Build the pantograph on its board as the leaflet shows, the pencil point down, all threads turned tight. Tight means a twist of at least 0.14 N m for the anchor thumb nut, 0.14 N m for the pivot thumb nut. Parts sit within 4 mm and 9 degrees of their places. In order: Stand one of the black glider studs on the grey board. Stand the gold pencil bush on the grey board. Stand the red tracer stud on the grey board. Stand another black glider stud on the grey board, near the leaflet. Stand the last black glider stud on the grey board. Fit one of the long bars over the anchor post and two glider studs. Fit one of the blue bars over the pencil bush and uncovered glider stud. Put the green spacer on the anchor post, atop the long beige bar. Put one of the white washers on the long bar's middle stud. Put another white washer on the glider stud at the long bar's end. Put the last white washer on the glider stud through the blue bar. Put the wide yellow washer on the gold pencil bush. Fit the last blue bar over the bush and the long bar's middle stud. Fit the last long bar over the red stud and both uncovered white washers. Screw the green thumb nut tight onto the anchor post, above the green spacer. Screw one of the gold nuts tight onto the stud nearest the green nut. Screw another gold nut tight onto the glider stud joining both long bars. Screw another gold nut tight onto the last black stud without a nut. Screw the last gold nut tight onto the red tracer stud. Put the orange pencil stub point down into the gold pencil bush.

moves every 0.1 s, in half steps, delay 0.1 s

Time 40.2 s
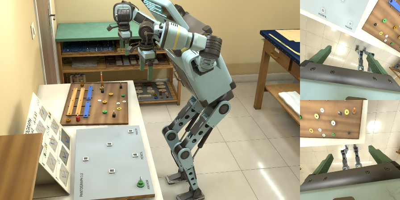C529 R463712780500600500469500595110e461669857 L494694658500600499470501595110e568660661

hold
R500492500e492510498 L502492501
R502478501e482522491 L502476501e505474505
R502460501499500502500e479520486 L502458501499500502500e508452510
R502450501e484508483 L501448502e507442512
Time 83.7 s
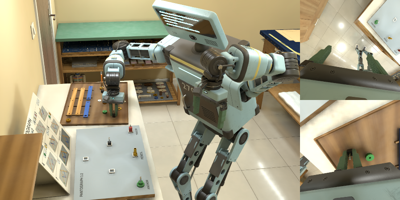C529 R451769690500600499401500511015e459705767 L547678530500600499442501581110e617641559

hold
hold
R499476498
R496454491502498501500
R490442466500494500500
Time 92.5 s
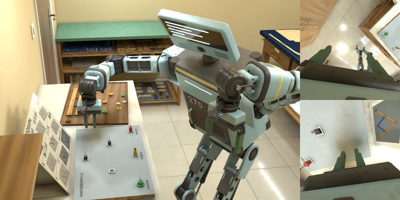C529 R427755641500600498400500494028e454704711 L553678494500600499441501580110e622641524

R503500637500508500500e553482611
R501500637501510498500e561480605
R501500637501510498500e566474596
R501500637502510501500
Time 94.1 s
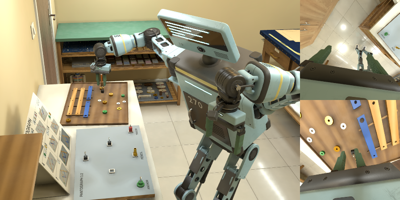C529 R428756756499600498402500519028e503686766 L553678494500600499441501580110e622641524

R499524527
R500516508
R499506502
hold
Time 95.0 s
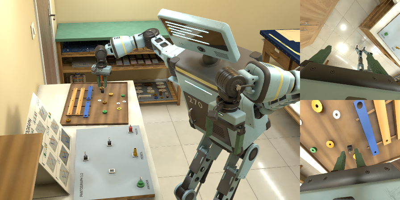C529 R428762762499600499402500519028e503687766 L553678494500600499441501580110e622641524

R501528498
R500518500
R500508500
R500502500
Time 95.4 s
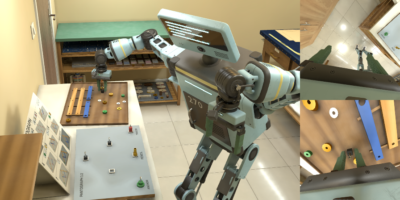C529 R428769762499600499402500519028e501688765 L553678494500600499441501580110e622641524

hold
R500500500500500500480
hold
hold
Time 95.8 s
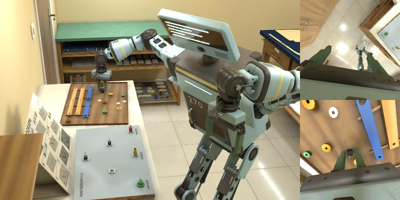C529 R428770762499600499402500519022e501688765 L553678494500600499441501580110e622641524

hold
hold
hold
R501476498
R503450490
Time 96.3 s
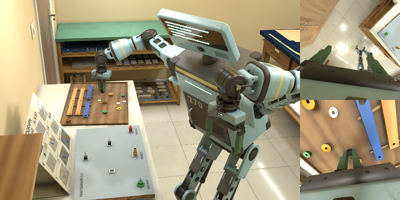C529 R428770762499600499402500519015e501688765 L553678494500600499441501580110e622641524

R508432463
R510428430500498500500
R514444400500496500500e506496502
R518468379e492506498
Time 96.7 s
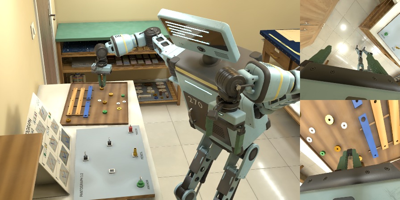C529 R429756754499600500402499519015e504685766 L553678494500600499441501580110e622641524

R518486368498496499500e479508492
R519494366498494499500e466508487
R521502367499492498500e455516482
R519500364498492499500
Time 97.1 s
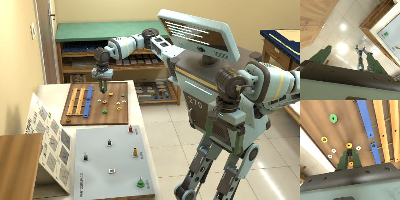C529 R433752726499600499401499516015e501686765 L553678494501600499441501580110e622641524

R519502366500494500500
R521500367500494500500
R521500367498492499500
R519500366498492499500
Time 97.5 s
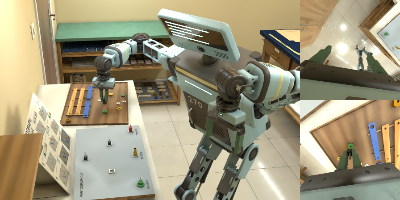C529 R438752697499600500401499510015e487690758 L553678494501600499441501580110e622641524

R518500368501492498500
R521500367500490500500
R519500366500490500500e423528401
R518500368500492500500e429522392
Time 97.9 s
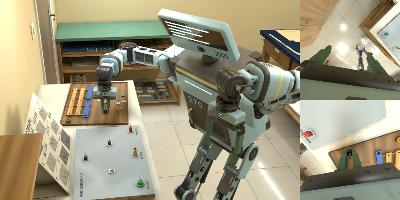C529 R443752665500600499400500503015e469698741 L553678494501600499441501580110e622641524

R519500366498492499500
R521502367498492499500
R521500367500492500500
R521500367500492500500
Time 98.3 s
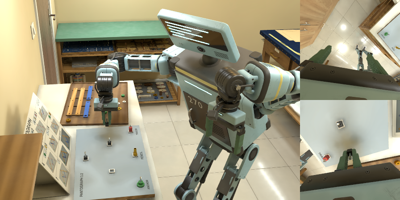C529 R448752636500600499400500497015e456703717 L553678494501600499441501580110e622641524

R521500367498492501500e481504371
R521500367498492501500
R519498366499494502500
R520500369500494500500
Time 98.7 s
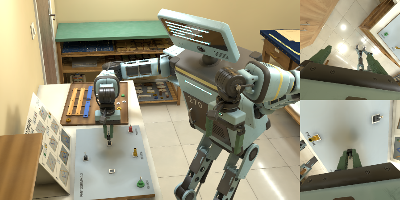C529 R452751610500600499400500492015e451705688 L553678494500600499441501580110e622641524

R520500371
R518502377498496501500
R516506393498496501500e537490394
R512510414e536490419
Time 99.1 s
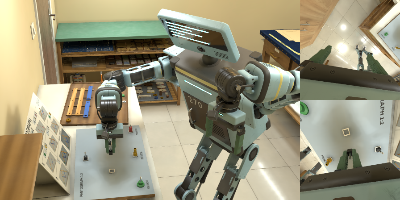C529 R457752579500600500401500488015e456705660 L553678494501600499441501580110e622641524

R506518448498498499500
R501524473
R498520491
hold
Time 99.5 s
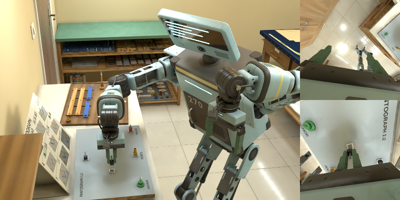C529 R458755569501600499401500487015e462705647 L553678494500600499441501580110e622641524

hold
hold
R499514502503500505500
R498528501506500508500
R498532501509500513500
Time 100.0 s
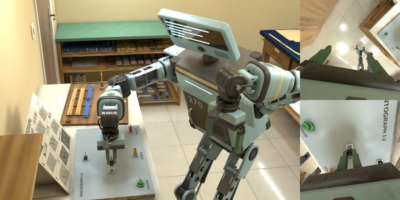C529 R458757569499600500401499487015e462705647 L553678494500600499441501580110e623641524

R498526499512500516500
R500518500514500518500
R500512500512500516500
R500508500
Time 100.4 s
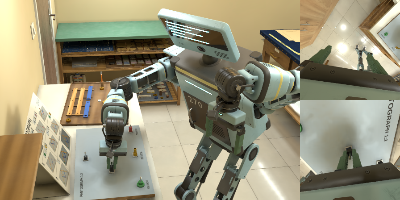C529 R458763569488599508402489486015e465706642 L553678494500600499441501580110e622641524

R501504496501500502500
R501502496
R503500495
R507502496
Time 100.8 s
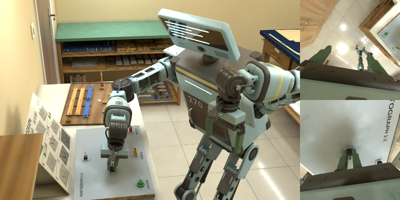C529 R458764569484598511402486486015e467706640 L553678494500600499441501580110e622641524

R509502498
R506504500492498490500
R502506501484500481500
R498508501483500477500
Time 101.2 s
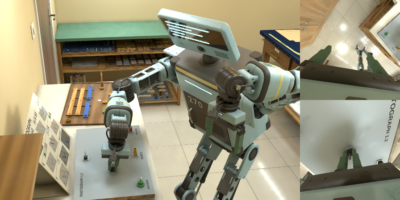C529 R459764569485598511402486486015e466707641 L553678494500600499441501580110e622641524

R498508501487500480500
R498504501490500489500
hold
hold
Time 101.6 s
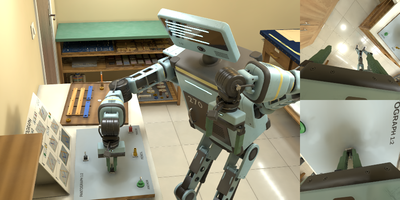C529 R458765569500600500401500487015e463710647 L553678494500600499441501580110e623641524

R500502500
hold
hold
R500502500500500500510
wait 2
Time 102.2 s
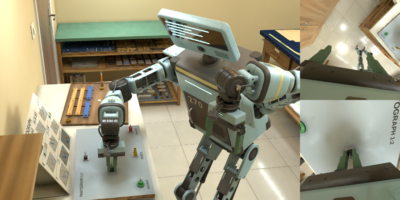C529 R458765569500600499401500486017e463710647 L553678494500600499441501580110e622641524

hold
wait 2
R499476504
R494456515500500500506e483474516
R480456551e467476553
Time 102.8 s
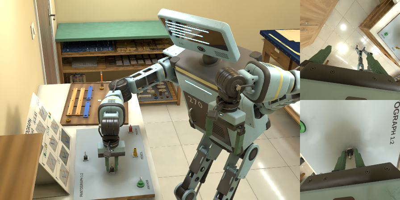C529 R458764569500600499401500486025e463710647 L553678494500600499441501580110e622641524

R468474591e457492590
R457486617e457498615
R454498626501502498500e465502625
R454500626e475500626
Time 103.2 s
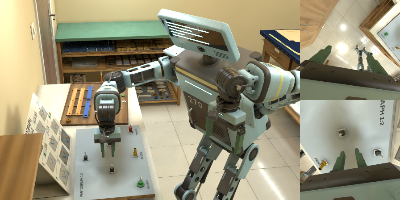C529 R452757586499600499401499486031e455707664 L553678494500600499441501580110e622641524

R456500627
R455500629500502500500
R453500628
R453500628502502499500
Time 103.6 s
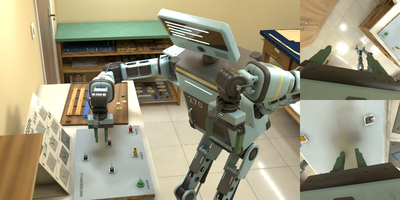C529 R442757614500600498401499488031e451707692 L553678494500600499441501580110e622641524

R455500629502504499500e521484609
R454500626e528480607
R454500626500502500500e534482598
R453500628502502501500e538484589
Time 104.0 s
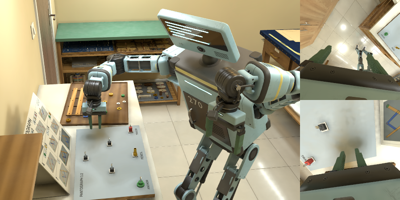C529 R431757642500600498401500490031e456704717 L553678494500600499441501580110e622641524

R453500628502504501500e542482584
R456502627e543482573
R454500626500502500500
R454498626500502500500
